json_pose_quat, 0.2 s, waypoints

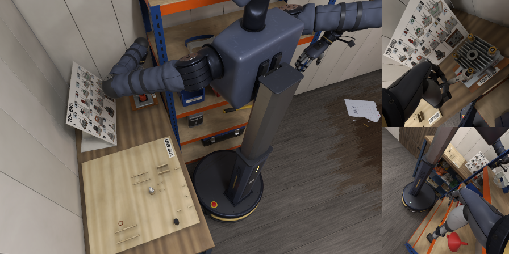R 17 -467 242, 0 0 -100, 13 99 0, 96, tips 15 -12 123, 21 106 124, 4 106 125, -13 107 122, -28 104 102. L 508 267 198, -25 -18 -95, -40 -88 27, 2, tips 18 -34 107, 19 -56 109, 6 -45 63, -10 -43 56, -22 -42 51. Base. Camera -416 558 1135, 47 -30 -83, -58 -81 -4
{"right": {"position": [0.017, -0.467, 0.242], "rotation": [0.001, -0.066, -0.998, -0.002], "gripper": 0.096, "thumb": [0.015, -0.012, 0.123], "index": [0.021, 0.106, 0.124], "middle": [0.004, 0.106, 0.125], "ring": [-0.013, 0.107, 0.122], "little": [-0.028, 0.104, 0.102]}, "left": {"position": [0.508, 0.267, 0.198], "rotation": [0.115, 0.963, -0.221, -0.101], "gripper": 0.002, "thumb": [0.018, -0.034, 0.107], "index": [0.019, -0.056, 0.109], "middle": [0.006, -0.045, 0.063], "ring": [-0.010, -0.043, 0.056], "little": [-0.022, -0.042, 0.051]}, "base": [0.000, 0.000, 0.000]}

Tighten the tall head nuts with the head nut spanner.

{"left": {"position": [0.512, 0.266, 0.198], "rotation": [0.117, 0.962, -0.225, -0.098], "gripper": 0.000, "thumb": [0.019, -0.040, 0.103], "index": [0.019, -0.051, 0.106], "ring": [-0.010, -0.043, 0.055], "little": [-0.021, -0.042, 0.052]}}
